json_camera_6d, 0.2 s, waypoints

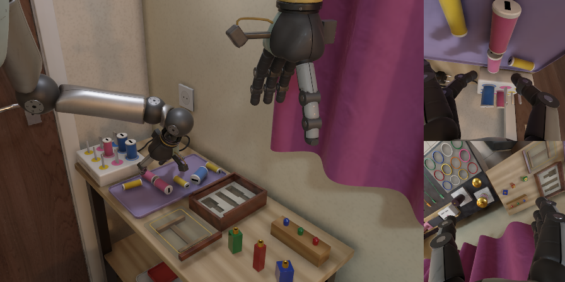R 114 -44 556, 0 88 47, -27 -45 85, 126, tips 0 -75 145, 23 74 147, 0 74 147, -23 74 147. L -183 78 1143, -42 55 73, -68 34 -65, 56, tips 0 38 144, 23 -101 131, 0 -36 146, -23 -99 133. Base. Camera 673, 0 -88 -47
{"right": {"position": [0.114, -0.044, 0.556], "rotation": [-0.964, 0.120, -0.237, -0.265, -0.451, 0.852], "gripper": 0.126, "thumb": [0.000, -0.075, 0.145], "index": [0.023, 0.074, 0.147], "middle": [0.000, 0.074, 0.147], "ring": [-0.023, 0.074, 0.147]}, "left": {"position": [-0.183, 0.078, 1.143], "rotation": [0.599, 0.766, -0.234, -0.684, 0.337, -0.647], "gripper": 0.056, "thumb": [0.000, 0.038, 0.144], "index": [0.023, -0.101, 0.131], "middle": [0.000, -0.036, 0.146], "ring": [-0.023, -0.099, 0.133]}, "base": [0.000, 0.000, 0.000]}

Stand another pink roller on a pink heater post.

{"right": {"position": [0.114, -0.044, 0.556], "rotation": [-0.964, 0.121, -0.236, -0.265, -0.452, 0.852], "gripper": 0.126, "thumb": [0.000, -0.075, 0.145], "index": [0.023, 0.074, 0.147], "middle": [0.000, 0.074, 0.147], "ring": [-0.023, 0.074, 0.147]}, "left": {"position": [-0.183, 0.084, 1.149], "rotation": [0.605, 0.760, -0.235, -0.682, 0.343, -0.646], "gripper": 0.057, "thumb": [0.000, 0.038, 0.145], "index": [0.023, -0.103, 0.129], "middle": [0.000, -0.037, 0.146], "ring": [-0.023, -0.103, 0.129]}, "base": [0.000, 0.001, 0.000]}
